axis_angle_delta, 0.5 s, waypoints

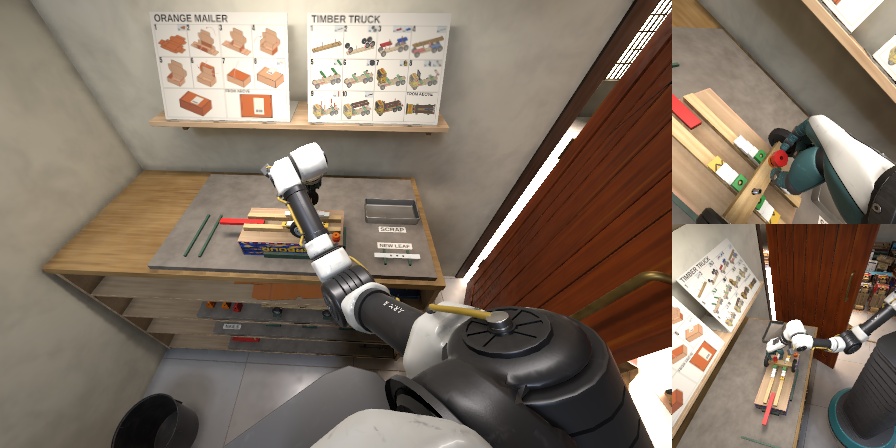R 613 -285 188, 0 1 -100, 92 -39 0, 17, tips 15 24 124, 15 69 125, 6 44 71, -10 41 63, -22 40 56. Base. Head -33 46. Camera 60 -47 689, 59 -37 -72, -54 -84 0

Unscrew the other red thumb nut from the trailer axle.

position: 0.0 0.0 0.0; rotation: -0.01 0.01 -1.00 61.9; gripper: 1.0; thumb: 0.0 0.5 0.0; index: 0.0 -0.5 0.0; middle: 0.0 0.0 0.3; ring: 0.0 0.0 0.3; little: 0.1 -0.1 0.3
base: 0.0 0.0 0.0
head: 0.7 -0.1
